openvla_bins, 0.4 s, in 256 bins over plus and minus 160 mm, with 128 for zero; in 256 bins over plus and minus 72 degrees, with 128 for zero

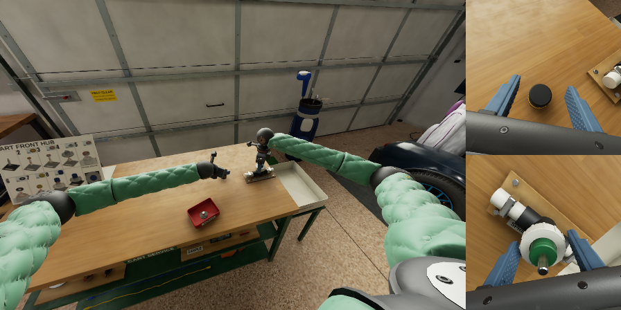R 162 70 913, 0 78 62, 35 -58 73, 66. L -58 90 910, 36 10 93, 88 30 -37, 64. Head -14 38. Camera 698, 0 -78 -62

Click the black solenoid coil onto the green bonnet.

128 128 128 128 62 75 154 128 128 128 128 128 128 148 128 128
